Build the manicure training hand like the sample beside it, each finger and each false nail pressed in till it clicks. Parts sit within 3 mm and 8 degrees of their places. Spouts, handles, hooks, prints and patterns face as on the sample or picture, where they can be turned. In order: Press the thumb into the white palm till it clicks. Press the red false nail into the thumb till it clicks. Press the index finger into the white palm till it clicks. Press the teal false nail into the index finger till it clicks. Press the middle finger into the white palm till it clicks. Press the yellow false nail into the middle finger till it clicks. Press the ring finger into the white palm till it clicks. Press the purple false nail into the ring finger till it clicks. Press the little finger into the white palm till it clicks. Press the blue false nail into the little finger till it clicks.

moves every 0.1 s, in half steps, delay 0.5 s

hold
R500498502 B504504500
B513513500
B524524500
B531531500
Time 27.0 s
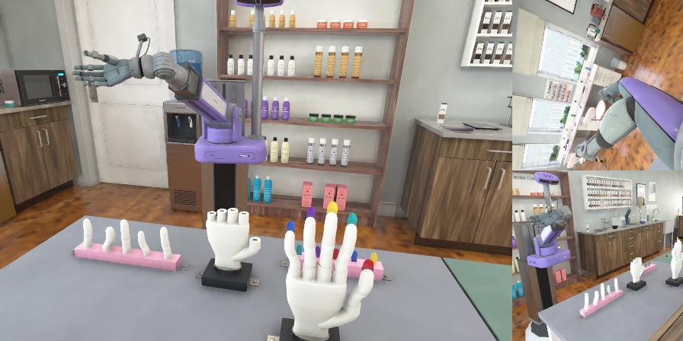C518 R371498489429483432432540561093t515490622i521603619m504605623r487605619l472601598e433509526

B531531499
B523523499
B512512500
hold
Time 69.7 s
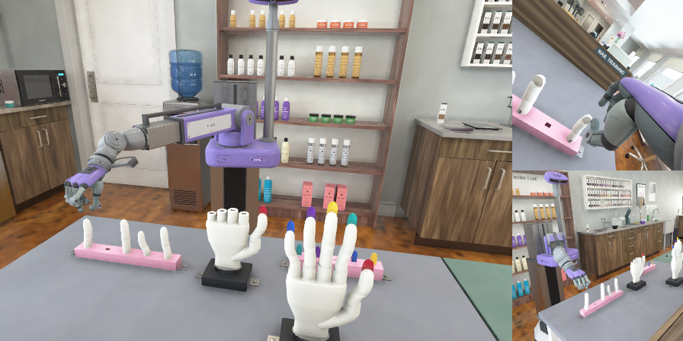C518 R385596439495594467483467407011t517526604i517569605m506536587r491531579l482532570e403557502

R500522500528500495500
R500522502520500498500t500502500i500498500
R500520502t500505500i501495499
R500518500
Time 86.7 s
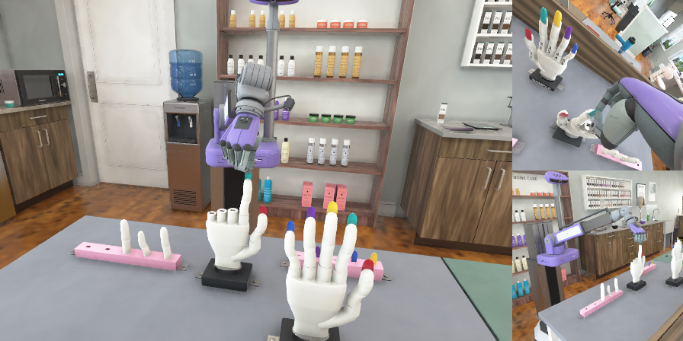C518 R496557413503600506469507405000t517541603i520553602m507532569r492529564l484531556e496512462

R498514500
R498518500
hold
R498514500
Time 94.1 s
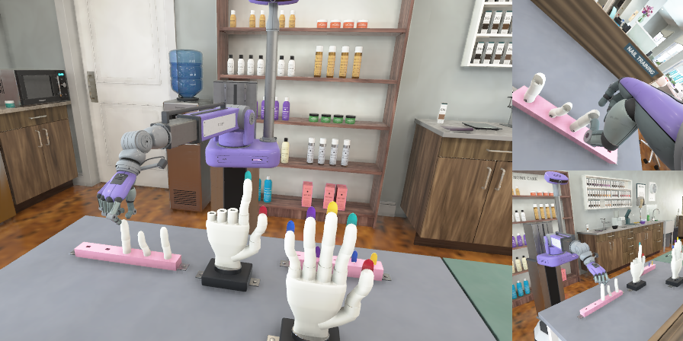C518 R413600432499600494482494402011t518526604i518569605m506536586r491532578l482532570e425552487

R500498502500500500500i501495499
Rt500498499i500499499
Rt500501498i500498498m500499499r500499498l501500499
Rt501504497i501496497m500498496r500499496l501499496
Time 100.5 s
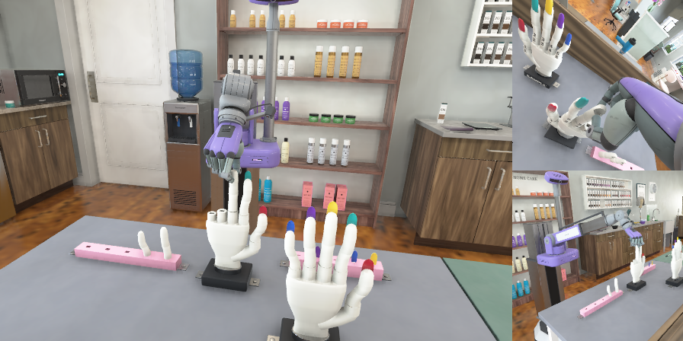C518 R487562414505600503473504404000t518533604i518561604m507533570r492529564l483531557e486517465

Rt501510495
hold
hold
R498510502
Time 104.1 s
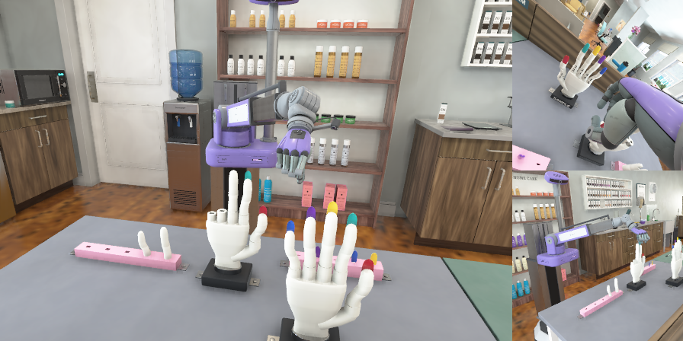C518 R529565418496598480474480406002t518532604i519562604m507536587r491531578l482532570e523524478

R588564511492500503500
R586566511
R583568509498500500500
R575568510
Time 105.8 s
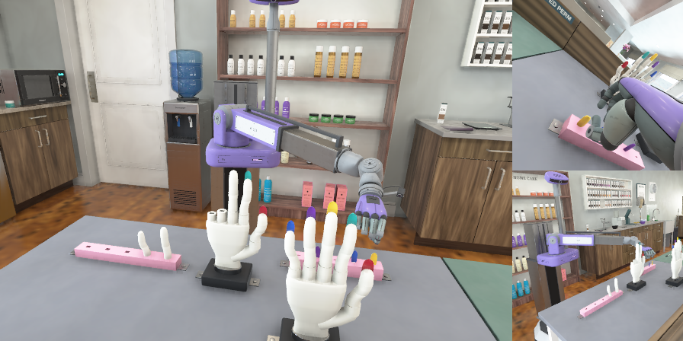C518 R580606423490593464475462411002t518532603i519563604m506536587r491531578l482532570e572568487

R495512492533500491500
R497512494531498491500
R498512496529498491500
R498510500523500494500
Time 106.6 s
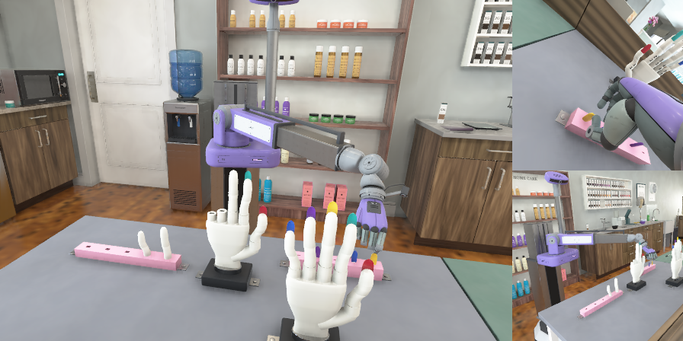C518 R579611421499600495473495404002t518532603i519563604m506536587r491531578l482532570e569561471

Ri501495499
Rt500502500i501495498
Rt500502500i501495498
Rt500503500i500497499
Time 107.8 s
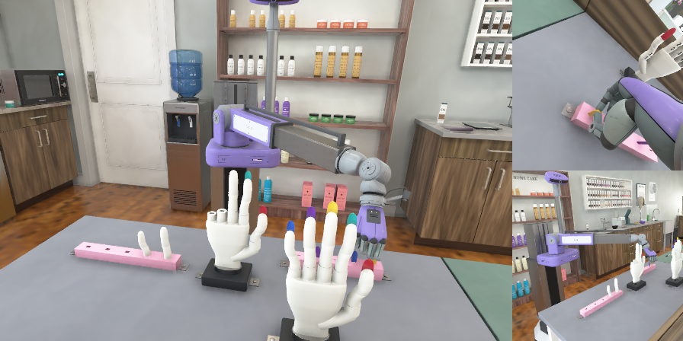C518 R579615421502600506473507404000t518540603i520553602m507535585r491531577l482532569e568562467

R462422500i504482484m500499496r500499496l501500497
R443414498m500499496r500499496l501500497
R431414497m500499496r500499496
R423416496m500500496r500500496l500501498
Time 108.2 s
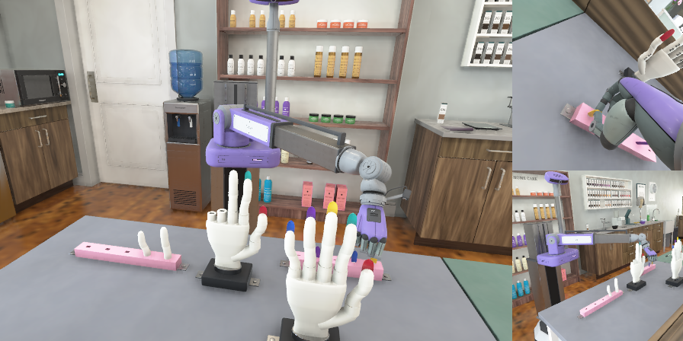C518 R579614421502600506473507404000t518540603i520552602m507533581r491530573l483531564e568561467

R419418496
R415424497
R413428497m500500497r500500497
R413428495
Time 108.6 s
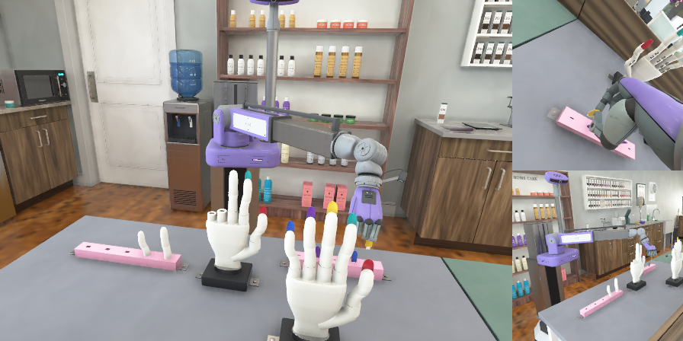C518 R571598421502600506473507404000t518540603i520552602m507532575r492528568l484530559e558545467

R411430495500502500500
R409430495
R409432495
R409434495
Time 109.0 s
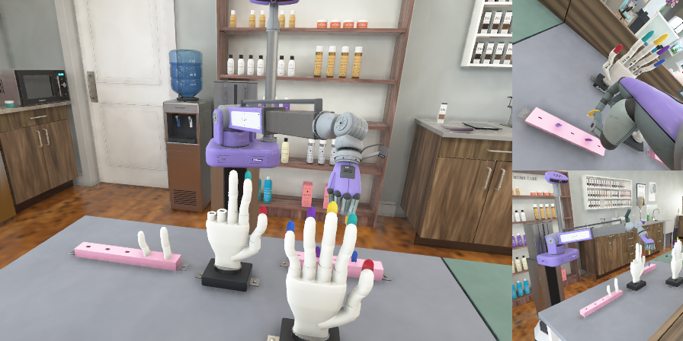C518 R557584420502600506473507404000t518540603i520552602m507532572r492528566l483531557e547535467

R405436496
R405438496
R405442496
R401442494
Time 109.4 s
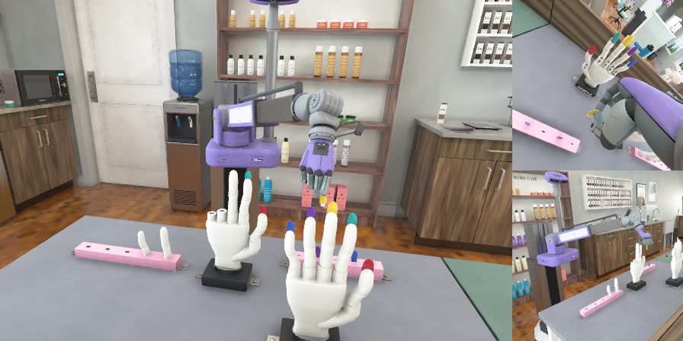C518 R539570418503600506473507404000t518540603i520552602m507532570r492528565l483531557e532522466

R399446494
R399450496
R407462498
R421478496
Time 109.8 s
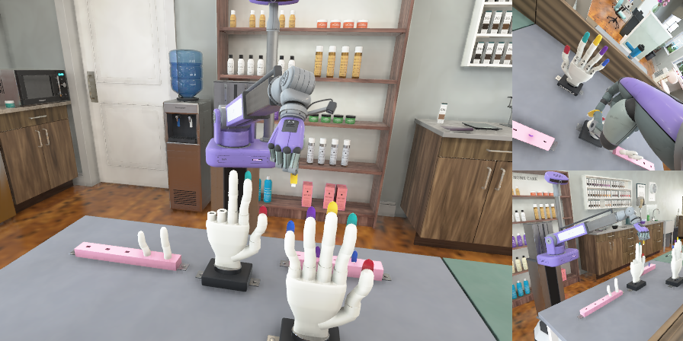C518 R520557417503600506473507404000t518540603i520552602m507532570r492528565l483531557e516512465

R441494496
R464508500
R484512502
R494506503
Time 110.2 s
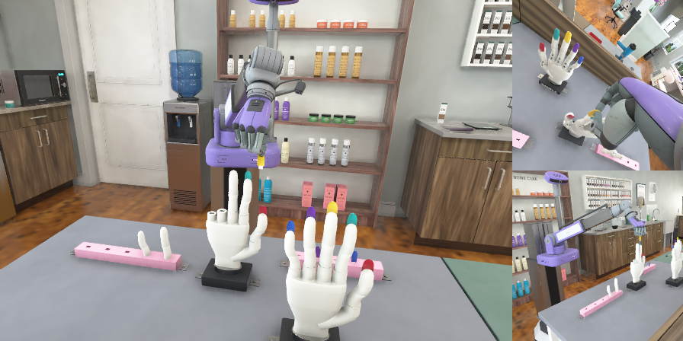C518 R500546416503600506473507404000t518540603i520552602m507532570r492528565l483531557e499502464

hold
R498498502
hold
R498500502500502500500
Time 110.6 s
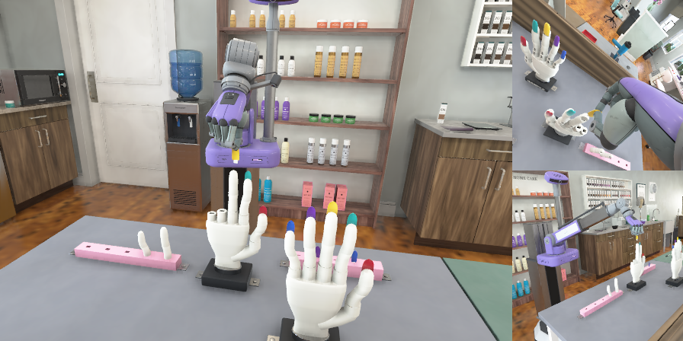C518 R488544415503600506473507404000t518540603i520552602m507532570r492528565l483531557e488501463

R500504504500504500500
R500510504500504500500
R500518504
R498522502
R498520502
R498516500
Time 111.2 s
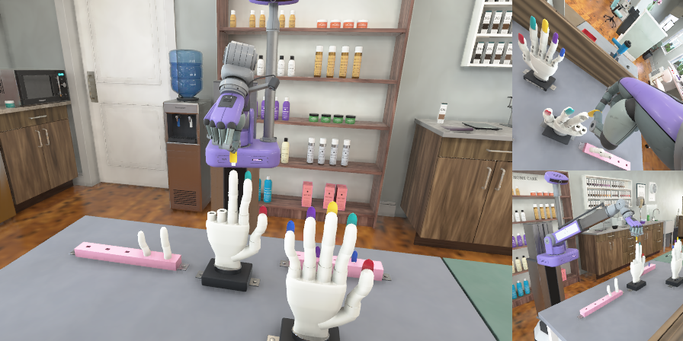C518 R487546415502600506472507404000t518540603i520552602m507532570r492528565l483531557e488502463

R498512500
R498510500
R498508502
R498506502
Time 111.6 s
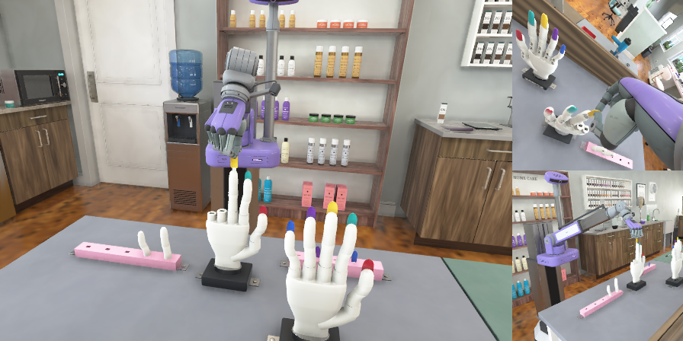C518 R488549415502600507470507405000t518540603i520552602m507532570r492528565l483531557e489505463

R498506502
R498508502
R498508502
R498508500
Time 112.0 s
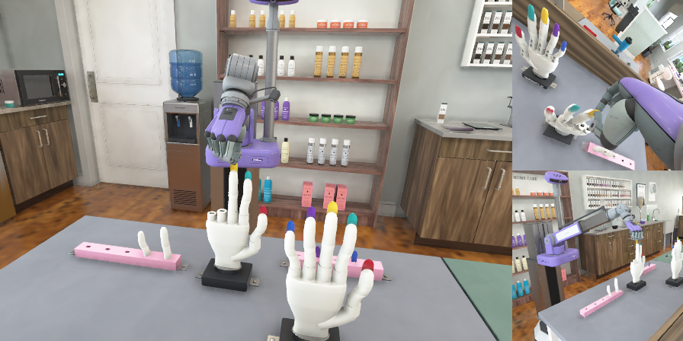C518 R488552415502600506470507405000t518540603i520552602m507532570r492528565l483531557e489508463

R498508500500502500500
hold
hold
hold
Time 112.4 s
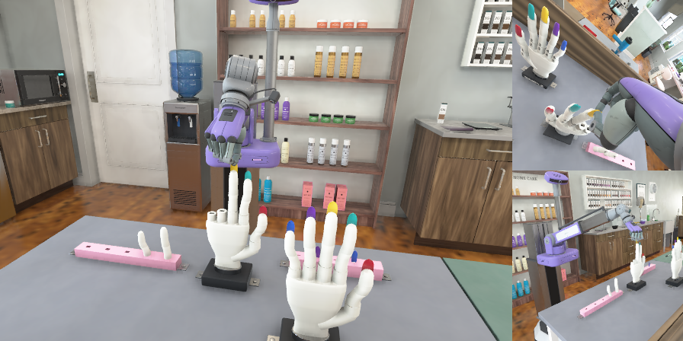C518 R488553415502600506470507405000t518540603i520552602m507532570r492528565l483531557e489509463

R498510500
R498516500
hold
hold
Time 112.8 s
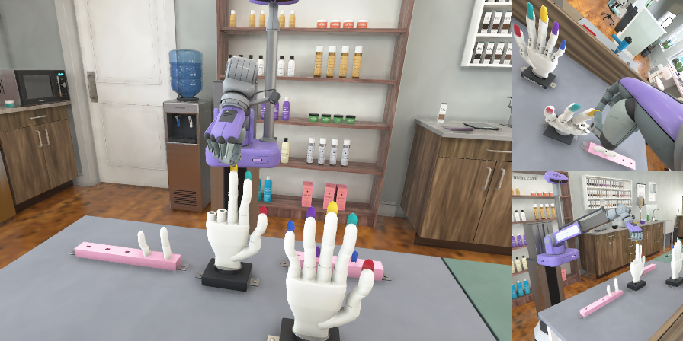C518 R487553415503600506470506405000t518540603i520552602m507532570r492528565l483531557e489509463

hold
R500500500
R500496500
R498494502
hold
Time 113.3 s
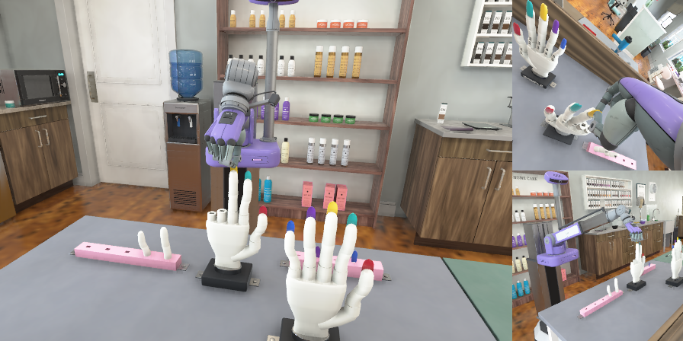C518 R487554415502600506470506405000t518540603i520552601m507532570r492528565l483531557e489510463

hold
hold
R498498502t502512493i502491493r500500499
Rt500500499i500500499r500500501
Rt500499500i500501500r499500500
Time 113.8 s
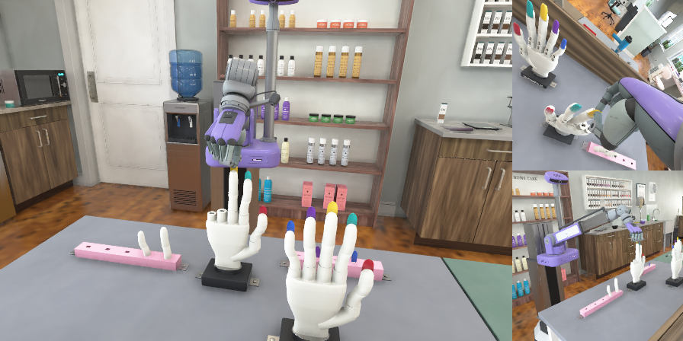C518 R488554415502600506470507405000t518540603i520552602m507532570r492528565l483531557e489509463

Rt500499500r500500499
Rt500499500i500500501r500500499
Rt500498500i500501500
Rt500495500i500504501m500500501r500500501l500500501
Rt500491501i498511502m500501508r500500503l500500502
Rt500490501i498512502m500502513r500502506l500500509
Rt500495501i498507501m500503513r500502506l500500506
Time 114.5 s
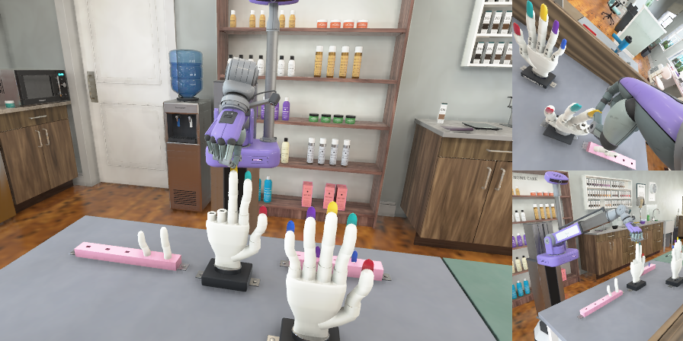C518 R488554415502600506470507405000t518538603i520554603m507532570r492528565l483531557e489509463

R498490502t500499500m500502507r500501505l499501509
R496478502t500502500m499502504r500501503
R485482508498498500500m499501503r499501503l500501506
R467496513494498501500m500501503r499501503
R446520520488496503500m500501502r500501503
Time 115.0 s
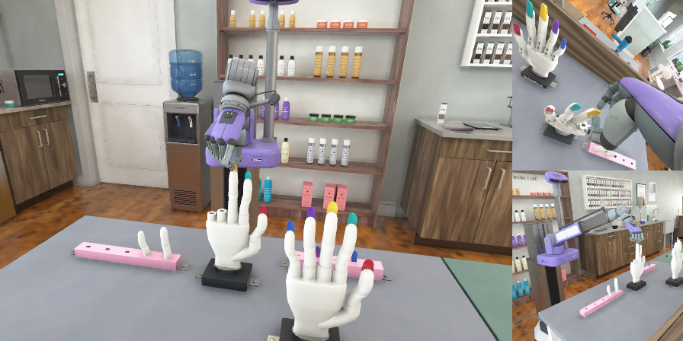C518 R487554415502600506470507405003t518530604i518563605m507533577r492529569l483531560e489510463

R430540523482494504500t500499499i500501500
R422556528479492506500t500497499i500503500
R420562528477492506500t500497500l500501501
R422566528475492507500
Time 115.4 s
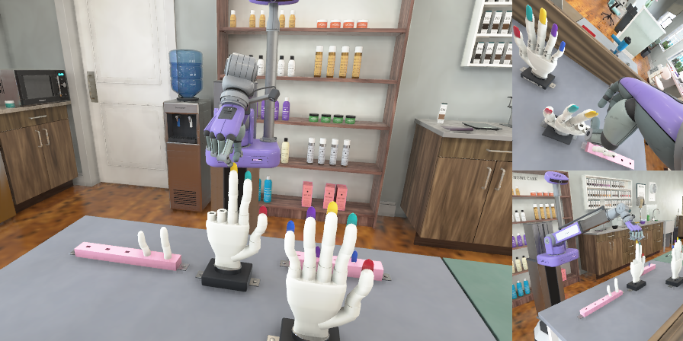C518 R487552415502600506470506405006t518529604i518566605m506535585r492531575l482532568e488507464

R422568528473492507500
R424570528475494507500
R426570526477494506500
R430572523484496504500
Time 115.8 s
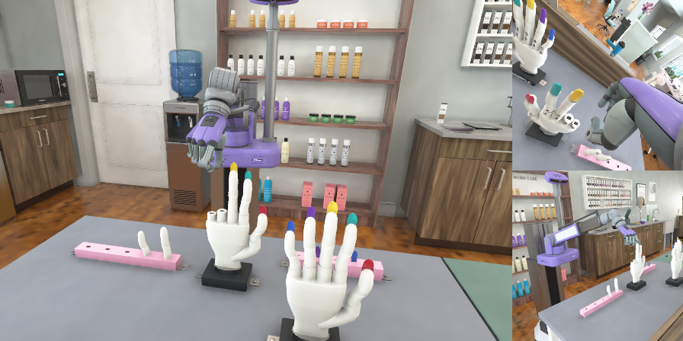C518 R474559419500600495474495404008t517529604i518567605m506536587r492531578l482532570e477517473

R434574523490498503500
R444568520
R457558516498500500500
R471542511
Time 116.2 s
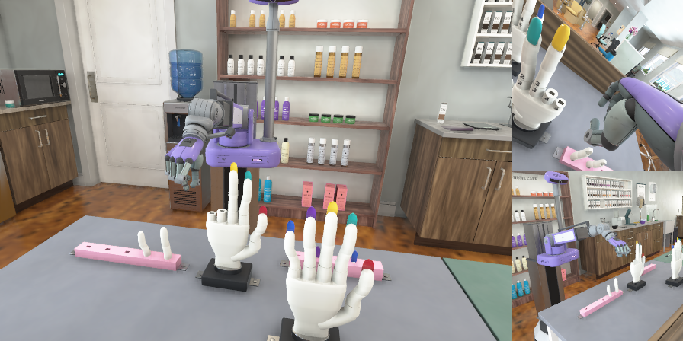C518 R458573423496597477480477405010t518527604i518569605m506536587r492532578l482532571e464534487

R485530508
R492516503
hold
hold
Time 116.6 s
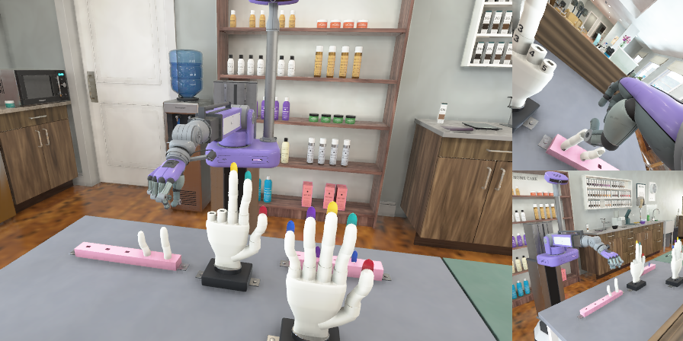C518 R445588427495595469483469407011t518527604i518569605m506536587r492532578l482532571e454550494

R500498502
hold
hold
hold
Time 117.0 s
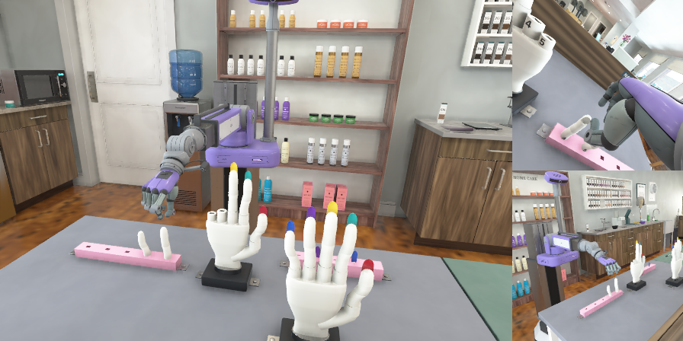C518 R441595429495595469482468407011t518527604i518569605m506536587r492532578l482532571e450556495

R502498500
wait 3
R498506498506500499500
R497514494512500499500
R497522490524500496500
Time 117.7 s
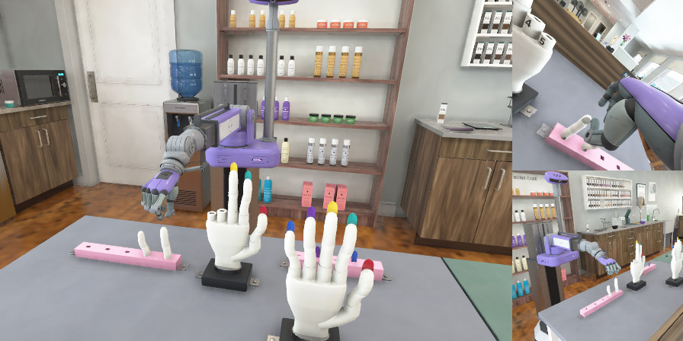C518 R441595429495595469482468407011t518527604i518569605m506536587r492532578l482532571e451556495

R497526490532500495500
R495526492534500495500
R498526496532498495500
R498524500526500495500
R500524502518500496500t500502500i500499500
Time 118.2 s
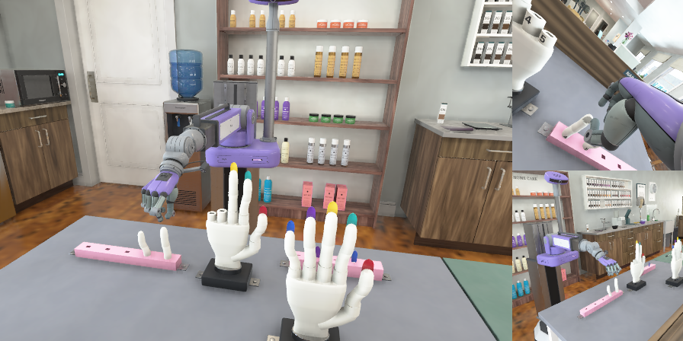C518 R441597428495597474482474405011t518527604i518569605m506536587r492532578l482532571e450555491

R500522502t500505500i500495500
R500518502
Ri500495500
Rt500502500i501495499
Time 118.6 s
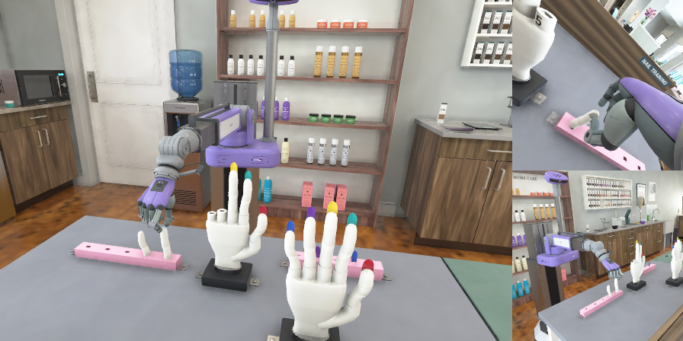C518 R441602427499600494482494402011t518527604i518569605m506536587r492532578l482532571e448554483

R498498500i501495499
Rt500498499i500499499
Rt500501498i500498498m500500499r500499498l501500499
R500498502t501504497i501496497m500498496r500499496l501499496
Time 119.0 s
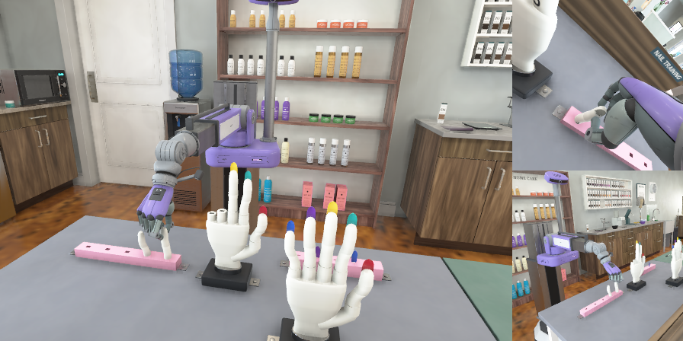C518 R441607427501600502482502402005t518530604i518565605m506536587r492532578l482532571e447556479

Rt501506498i501495498m500498496l502499496
Ri501495498m500498496r500499496l502499496
Rt500506498i501493497m500498496r500499496l502500496
R500494502m500498496r500499496l501499496
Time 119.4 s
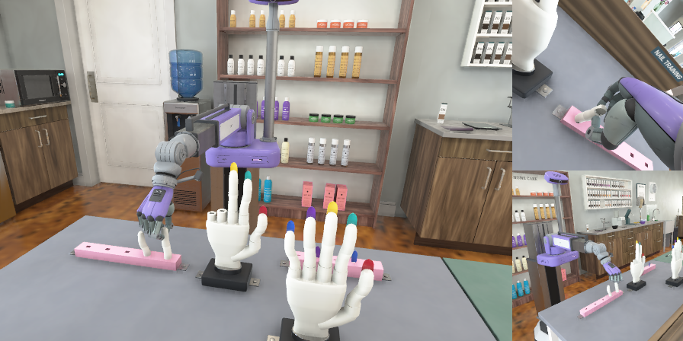C518 R441608427501600502482502402003t517531604i519561605m506536587r492532578l482532571e447556479

R500484502m500499496r500499496l501499496
R500470500m500499496r500499496l501499496
R500456500m500499496r500499496
R510438499m500499496r500499496l500500497
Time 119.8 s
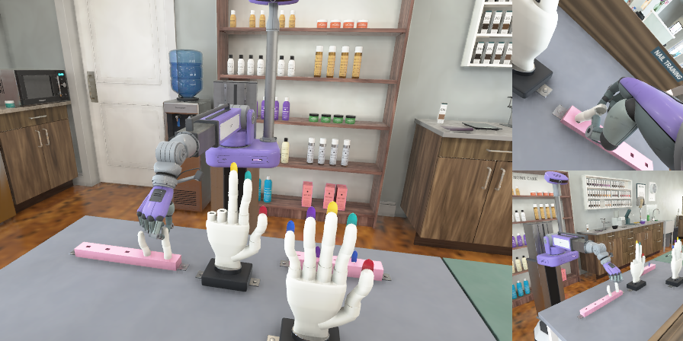C518 R441608427500600502482502402000t518532604i519561604m506534583r492531575l483531566e447556479

R522420496m500499496r500499496
R537408490502502498500
R547406487m500500497r500500497l500501499
R555410484
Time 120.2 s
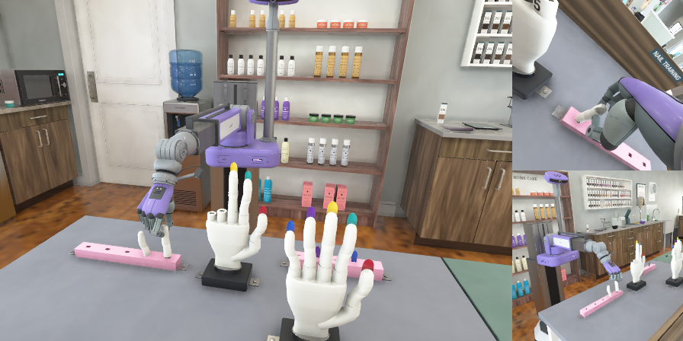C518 R441605427500600502482502402000t518533604i518561605m506533578r492529570l484530561e447554479

R558412482
R562416481500502498500m500501498r499501498
R566418481
R568424479
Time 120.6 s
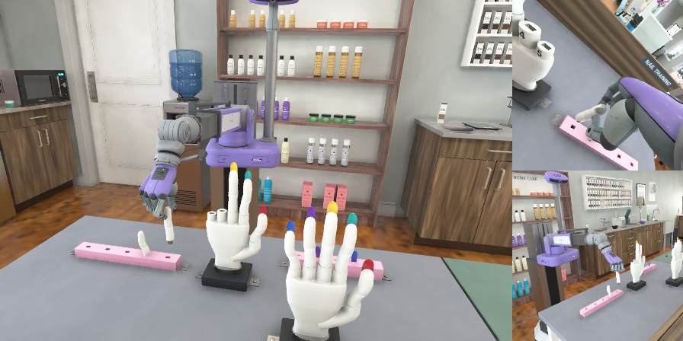C518 R445590426501600502481503402000t518533604i518561604m507531573r492528566l483530558e451541478

R570428479
R568438481502500498500
R561452484
R547472487500502498500
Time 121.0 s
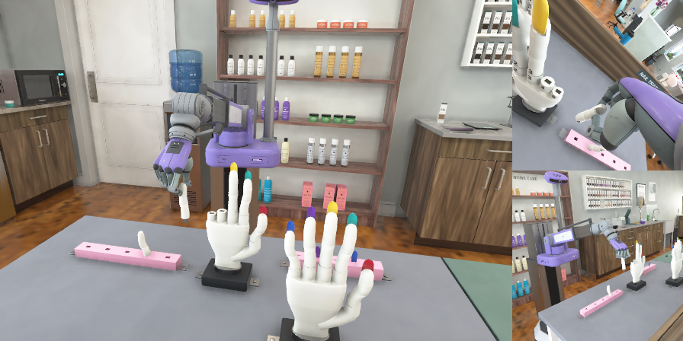C518 R457572422502600503481503402000t518533604i518561604m507532571r492528565l483531557e461526474

R531492491
R516502496
R506504499
hold
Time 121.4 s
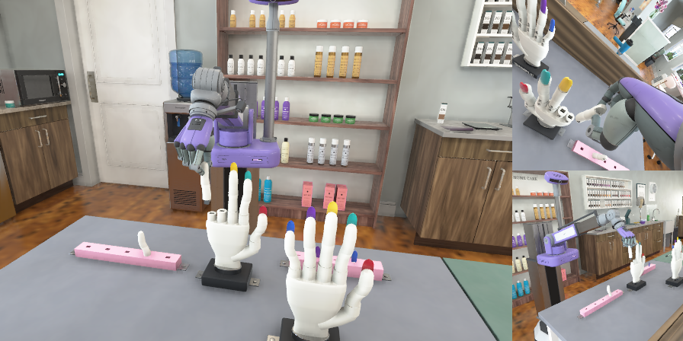C518 R471558418502600503480504402000t518533604i518561604m507532570r492529565l483531557e473513469

hold
hold
hold
hold
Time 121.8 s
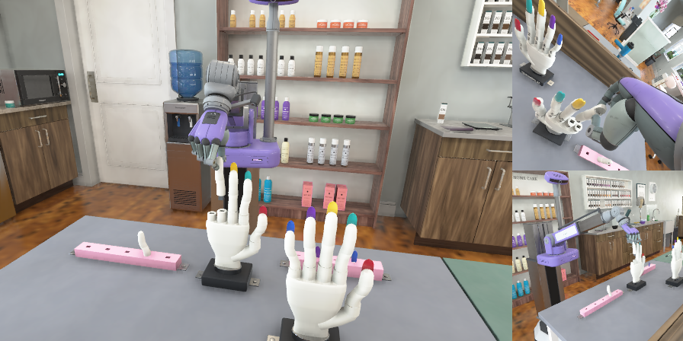C518 R479555416503600503479504402000t518533604i518561604m507532570r492529565l483531557e479511466

R496496502
hold
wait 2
R498510504500498500500
R498520504t499506496r500500498
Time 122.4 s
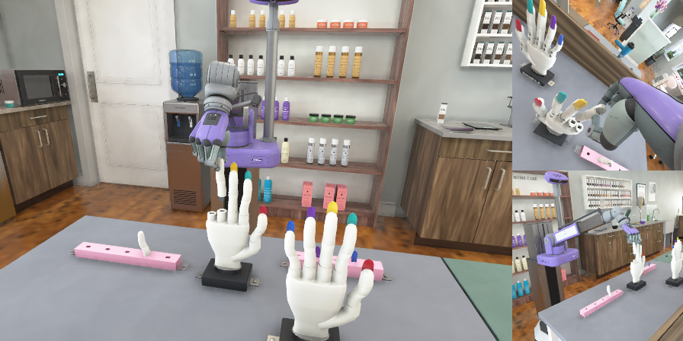C518 R479555415503600503479504402000t518533604i518561604m507532570r492529565l483531557e479511466

R498526502500496498500
R498526502500496498500
R498520502
R498512502
R500508502
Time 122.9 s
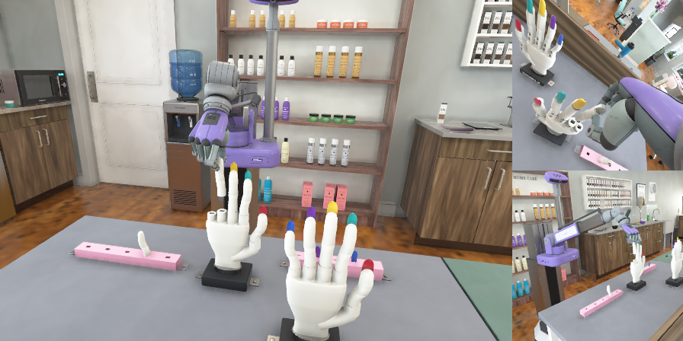C518 R479556416503600503480504402000t518533604i518561604m507532570r492529565l483531557e479512466

R498508502
hold
R498502502
hold
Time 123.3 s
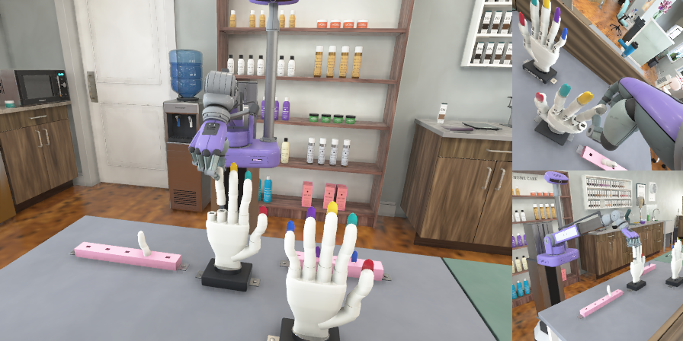C518 R479562416504600504482504402000t518533604i518561605m507532570r492529564l483531557e478517466

hold
hold
R498504504500508500500t501509494i502490495m500500501
R498512504500514500500t501510493i502489494
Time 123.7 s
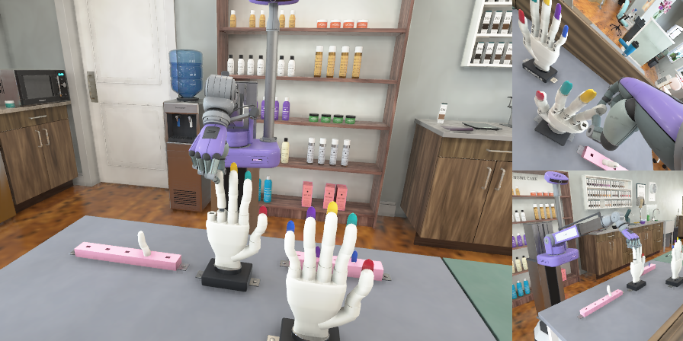C518 R479563416504600503482504402000t518533604i518561605m507532570r492529564l483531557e478518467

R500516504500512500500i502488494
R500512502
R498510502m500500499
R498514500
